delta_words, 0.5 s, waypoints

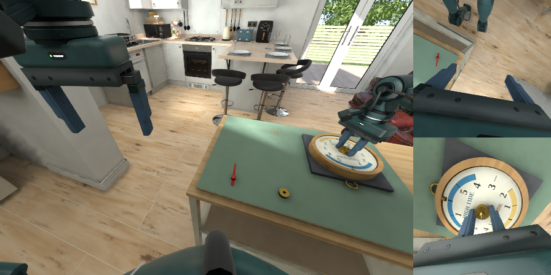R 470 349 364, 0 100 0, -26 0 97, 31. L -157 140 202, 0 100 0, -100 0 6, 110. Base. Camera 410, 0 63 77, 100 0 0

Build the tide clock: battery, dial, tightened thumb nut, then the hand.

R down 1 open 11 B500500500
